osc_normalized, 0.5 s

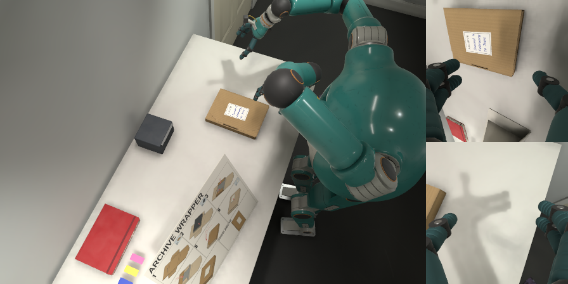R 433 -401 138, 55 9 -83, 17 -99 0, 105, tips 0 -62 145, 12 60 147, -12 60 147. L 292 -111 164, 42 -5 -91, -88 23 -42, 94, tips 0 56 146, 12 -55 147, -12 -55 147. Base. Camera 367 592 1239, 9 -43 -90, -99 -17 -2

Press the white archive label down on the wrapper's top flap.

[0.000, 0.000, 0.000, 0.000, 0.000, 0.000, -0.68, 0.000, 0.000, 0.000, 0.000, 0.000, 0.000, 0.000, 0.000, 0.000, -0.002, 0.000, 0.012, 0.003, -0.012, -0.001, -0.53, 0.000, 0.000, 0.000, 0.000, 0.000, 0.000, 0.000, 0.000, 0.000, 0.000, 0.000, 0.000]
